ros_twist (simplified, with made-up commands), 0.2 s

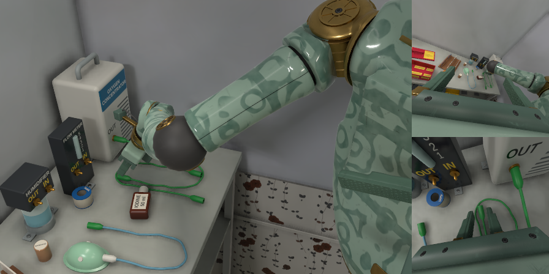R 280 -664 851, 30 -42 -86, -80 -60 2, 28. L 339 3 1274, 28 -92 -27, -87 -36 35, 110. Base. Camera 578 151 1580, -45 -66 -60, -82 57 -1

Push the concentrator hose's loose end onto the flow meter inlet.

right_twist: {linear: {x: 0.001, y: -0.003, z: -0.007}, angular: {x: 0.00, y: 0.00, z: 0.00}}
right_gripper: {position: 0.028}
left_twist: {linear: {x: 0.000, y: 0.000, z: 0.000}, angular: {x: 0.00, y: 0.00, z: 0.00}}
left_gripper: {position: 0.110}
cmd_vel: {linear: {x: 0.000, y: 0.000}, angular: {z: 0.00}}
